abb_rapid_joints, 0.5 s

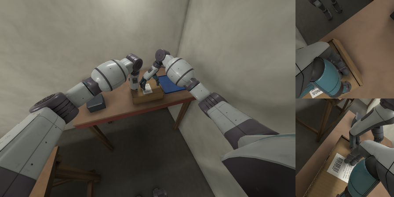R joints 61 32 -34 79 75 -94 -62, 742 -227 112, 1 -13 -99, 2 99 -13, 102, tips 22 -2 153, 30 118 155, 5 123 154. L joints 81 10 -74 76 59 -91 -120, 793 -84 117, 71 -1 -70, 70 0 71, 17, tips 21 -39 153, 30 -77 155, 6 -76 155. Torso joints 538. Base. Camera 141 -22 664, 64 -19 -75, -28 -96 0
T_ROB_R: MoveAbsJ [60.8,32.4,-33.8,79.3,74.7,-93.7,-62.1], vmax, fine, tool0;
T_ROB_R: g_MoveTo 102.0;
T_ROB_R: Set_thumb [21.5,-1.7,153.2];
T_ROB_R: Set_index [29.9,118.2,154.7];
T_ROB_R: Set_middle [5.3,123.3,154.0];
T_ROB_L: MoveAbsJ [81.4,10.4,-73.9,75.5,58.6,-90.9,-119.8], vmax, fine, tool0;
T_ROB_L: g_MoveTo 16.6;
T_ROB_L: Set_thumb [21.4,-39.5,153.0];
T_ROB_L: Set_index [29.5,-76.7,154.9];
T_ROB_L: Set_middle [5.7,-76.2,154.6];
Set_torso [538.1];
Set_base [0.0,0.0,0.0];

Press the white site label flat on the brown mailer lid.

T_ROB_R: MoveAbsJ [57.4,34.8,-32.8,85.9,75.4,-94.1,-58.8], vmax, fine, tool0;
T_ROB_R: g_MoveTo 99.6;
T_ROB_R: Set_thumb [20.9,-2.1,153.5];
T_ROB_R: Set_index [30.1,117.7,154.7];
T_ROB_R: Set_middle [7.0,118.5,155.4];
T_ROB_L: MoveAbsJ [81.3,10.3,-74.3,75.4,58.1,-90.8,-119.8], vmax, fine, tool0;
T_ROB_L: g_MoveTo 24.4;
T_ROB_L: Set_thumb [21.4,-39.3,152.8];
T_ROB_L: Set_index [29.6,-77.2,154.6];
T_ROB_L: Set_middle [4.9,-92.3,158.3];
Set_torso [537.1];
Set_base [0.0,0.1,0.0];
